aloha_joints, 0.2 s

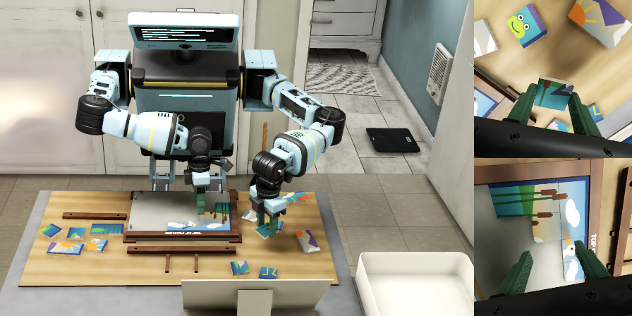R joints 125 6 -102 95 -90 78 -8, 462 46 74, 15 0 -99, 98 14 15, 63. L joints 113 38 -87 85 86 -92 -12, 577 239 79, 2 3 -100, 85 52 3, 47. Torso joints 419. Base. Camera 1920 44 1173, -84 6 -54, 5 100 4
[1.976, 0.669, -1.527, 1.483, 1.502, -1.598, -0.212, 0.43, 2.178, 0.097, -1.784, 1.666, -1.578, 1.356, -0.137, 0.57, 0.419, 0.000, 0.000, 0.000]

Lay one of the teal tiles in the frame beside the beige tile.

[1.983, 0.655, -1.532, 1.575, 1.530, -1.615, -0.421, 0.39, 2.198, 0.247, -1.784, 1.754, -1.553, 1.369, -0.420, 0.57, 0.417, 0.000, 0.000, 0.000]
